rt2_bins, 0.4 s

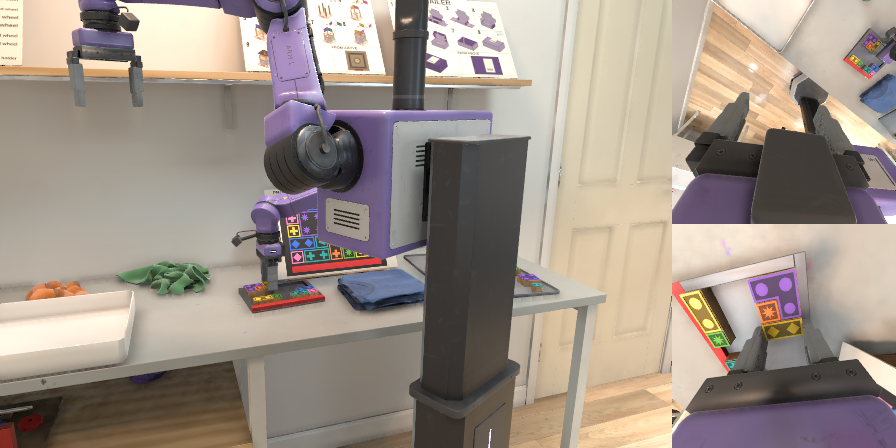R 551 -25 34, 0 0 -100, 94 -34 0, 50. L 443 408 539, 0 0 -100, 0 -100 0, 94. Base. Camera -539 753 526, 70 -67 -23, -69 -72 0

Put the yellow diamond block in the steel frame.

0 129 128 127 128 128 128 135 128 128 128 128 128 128 0 128 128 128
